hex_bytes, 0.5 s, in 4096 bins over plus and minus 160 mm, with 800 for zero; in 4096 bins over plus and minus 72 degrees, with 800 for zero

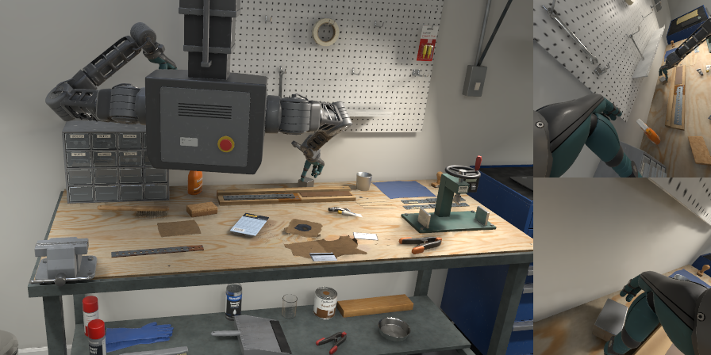R 240 816 2234, -20 96 17, 63 0 78, 80, tips 15 -1 124, 24 95 126, 6 93 125, -10 40 66. L -352 396 1977, 0 100 0, -52 0 -85, 96, tips 15 12 123, 21 -106 124, 4 -106 125, -13 -107 122. Base. Camera 877, 2 35 94, 100 -6 0

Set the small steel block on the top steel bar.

83E7FC9388008008003A38008177FB7FF7F37FF8017F4801800800800800800800800800800000800800800800800800800800800800800800800800800
